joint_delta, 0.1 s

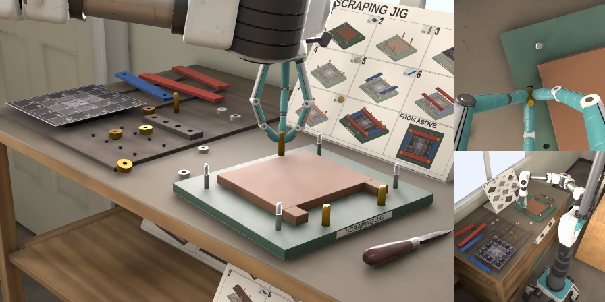R joints 79 41 -78 82 -100 92 -6, 589 -184 66, 0 0 -100, -71 -71 0, 7, tips 0 -9 199, 10 5 199, -9 5 199. Torso joints 372. Base. Camera -222 -1118 508, 55 75 -36, 81 -59 0

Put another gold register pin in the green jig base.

R496500499500498496500493t500505499i489496496m512497496 B500500500
